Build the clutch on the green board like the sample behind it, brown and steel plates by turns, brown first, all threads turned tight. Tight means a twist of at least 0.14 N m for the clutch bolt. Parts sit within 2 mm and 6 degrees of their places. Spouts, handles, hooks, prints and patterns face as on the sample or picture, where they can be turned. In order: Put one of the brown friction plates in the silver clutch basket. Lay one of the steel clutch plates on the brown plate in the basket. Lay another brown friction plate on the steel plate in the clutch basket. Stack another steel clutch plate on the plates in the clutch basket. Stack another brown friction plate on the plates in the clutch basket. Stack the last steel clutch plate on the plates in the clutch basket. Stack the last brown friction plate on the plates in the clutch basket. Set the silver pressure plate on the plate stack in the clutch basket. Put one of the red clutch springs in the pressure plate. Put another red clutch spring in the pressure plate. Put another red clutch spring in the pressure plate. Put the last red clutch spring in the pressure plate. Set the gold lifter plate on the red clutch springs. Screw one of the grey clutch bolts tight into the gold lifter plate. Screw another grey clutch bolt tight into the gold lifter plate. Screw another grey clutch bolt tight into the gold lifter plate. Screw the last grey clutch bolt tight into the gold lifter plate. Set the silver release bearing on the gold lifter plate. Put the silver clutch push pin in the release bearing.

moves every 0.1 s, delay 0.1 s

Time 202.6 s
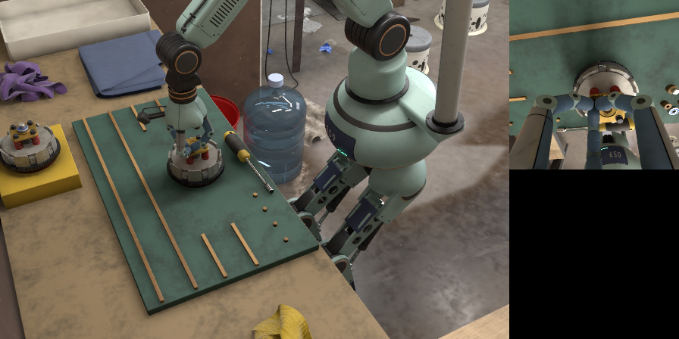C542 R463712498500600499526501597005t500490632i509505632m490505632e524597535

hold
hold
Rt500503498i495497496m506497496
R500501501500496500500t500499500i499500500m501500500
R500501501500484500500t500498500i502501500m498501500
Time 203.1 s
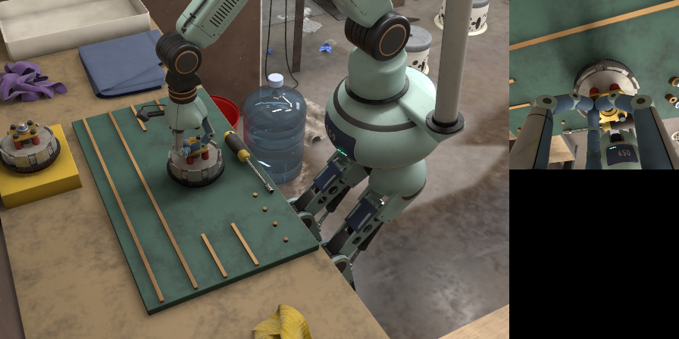C542 R463712498500600499530501595005t500490632i509505632m490505632e524597535

R500501501500472500500t500496500i504502500m496503500
R500501500500459500500
R500500500500449500500
R500500500500445500500t500499500i501501500
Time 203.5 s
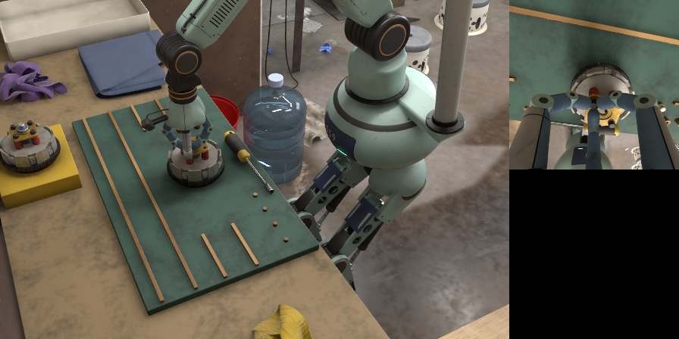C542 R463712498500600500482500598012t500486632i512507632m487507632e523597535

R500500500500445500500t500499500i501501500
R500500500500445500500
R500500500500445500500
R500500500500444500500
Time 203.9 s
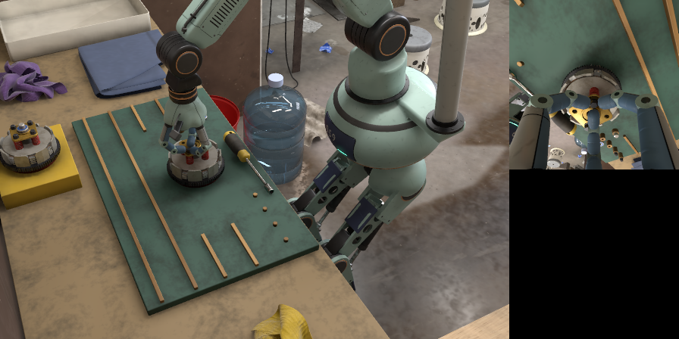C542 R463712498500600500415500553014t500485632i513508632m486507633e524597535

R500500500500445499500i500500501
R500499500500445499500
R500500500499444500500
R500500500499444500500
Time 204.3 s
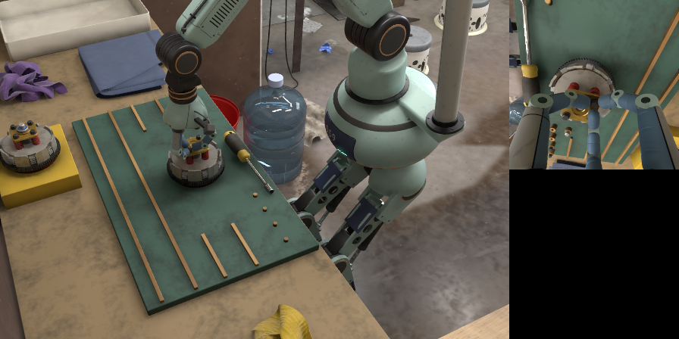C542 R463712498500600500404500473015t500485632i513508633m486507633e523597535

R500500500500445500500
R500500500500445500500
R500500500500445500500
R500500500500445500500
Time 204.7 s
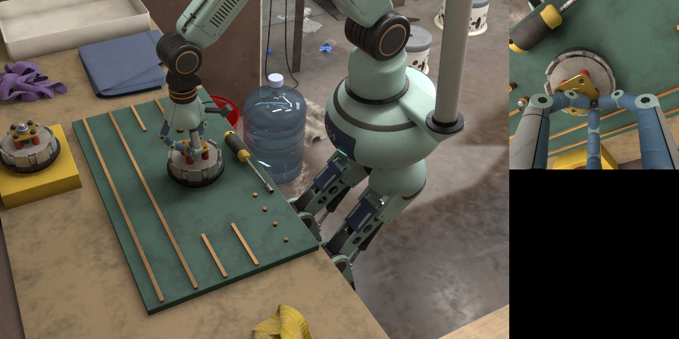C542 R463712498500600500454500411015t500485632i513508633m486507633e524597535

R500500500500444500500
R500500500500444500500
R500500500500445500500
R500500500500445500500
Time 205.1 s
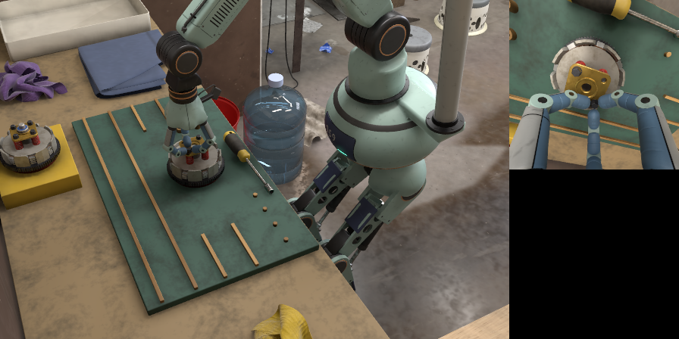C542 R463712498500600500536500407015t500485632i513508633m486507633e524597535

R500500500500445500500
R500500500500445500500
R500500500500444500500
R500500500500445500500
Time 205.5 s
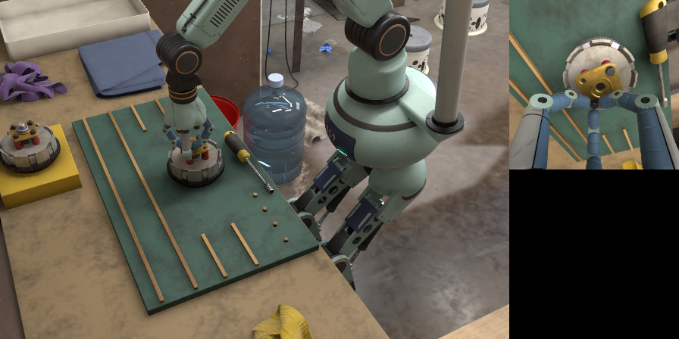C542 R463712498500600500593500463015t500485632i513508633m486507633e524597535

R500500500500449500500
R500500500500467500500
hold
hold
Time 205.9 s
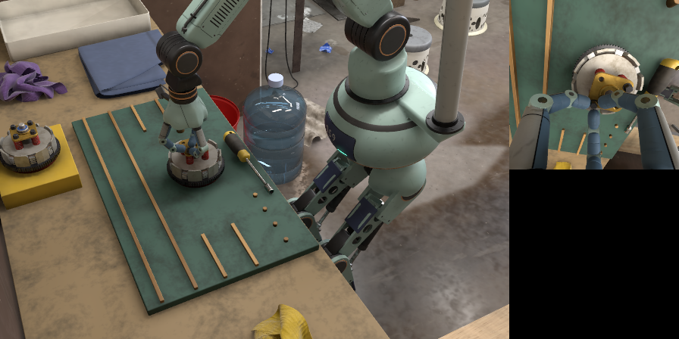C542 R463712498500600500598500521015t500485632i513508633m486507633e524597535

hold
Rt500504501i495497500m505498500
R500500500500504500500
R500500500500515500500t500504500
R500500500500528500500t500505500i495497500
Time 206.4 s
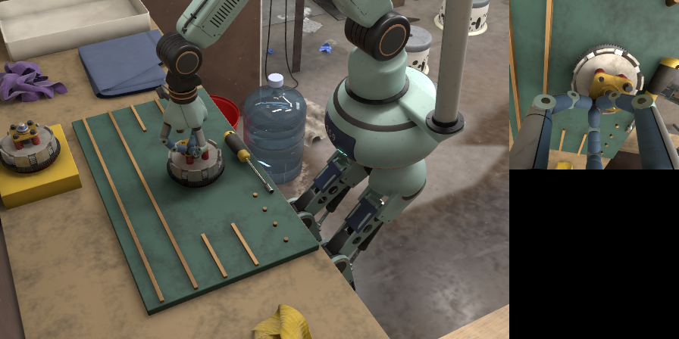C542 R463712498500600500599500516007t500488633i509506633m490506633e524597535

R500500500500541500500t500501499i498499498m502499498
R500500500500550500500t500503497i495497495m505496496
R500501500500554500500i495497495
R500501500500556500500
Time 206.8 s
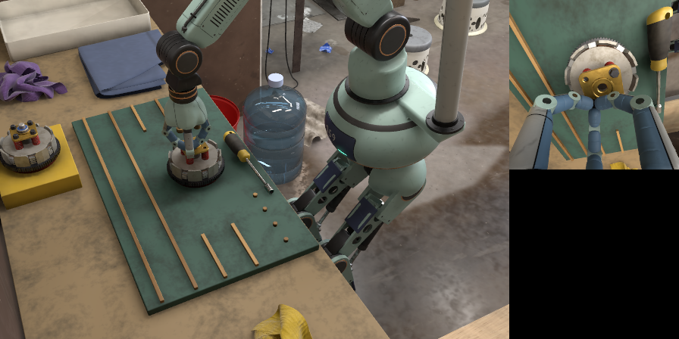C542 R463712498500600500593500464006t500489633i509505633m490506633e524597535

R499500500500556500500
R499500500500555500500t500503498i494497496m506496496
R499501500500556500500t500504498i493496495m507496495
R499500500500556500500m507495495
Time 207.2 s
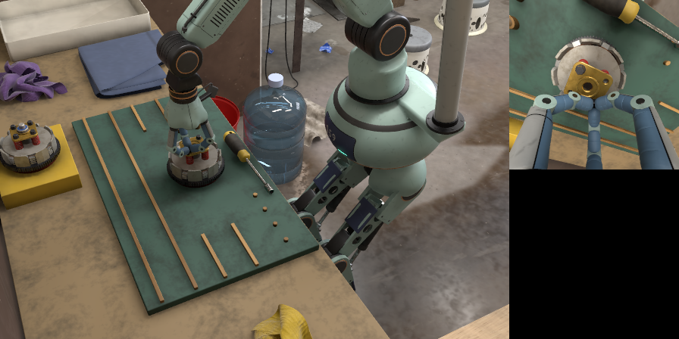C542 R464712498500600500526500403005t500490632i509505633m490506632e524597535

R499500500500555500500t500505497i491495494m508495494
R499501500500555500500i491495493m509495494
R499501501500555500500t500506496i490494492m509495493
R499501501500556500500i489494492m510495493
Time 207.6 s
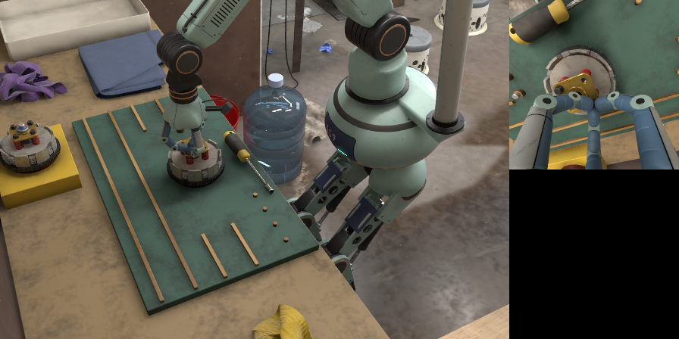C542 R463712498500600499447500415005t500490632i509505633m491505632e524597535

R499501501500556500500
R499500501500555500500
R499500501500555500500
R500501501500555500500
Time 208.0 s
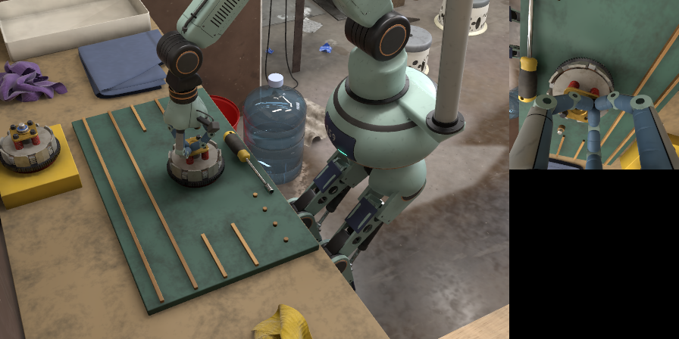C542 R463712498500600500404500473005t500490632i509505633m491505632e524597535

R500501501500556500500
R500501501500556499500
R500501501500555499500
R500500501501556500500i489494491m511495492
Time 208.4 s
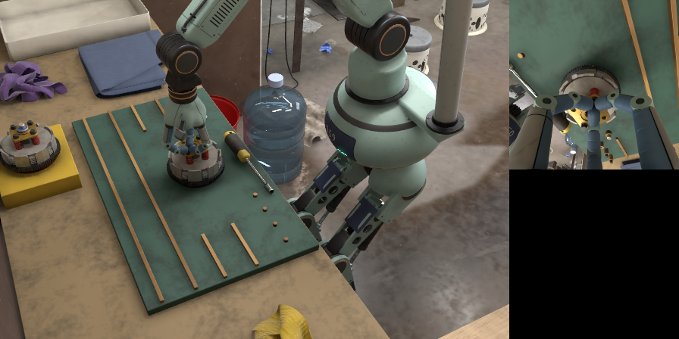C542 R463712498501600499420501561004t500490632i509505633m491505632e524597535

R500500501501556500500
R500501501500555500500
R500500501500556500500
R500500501501551500500
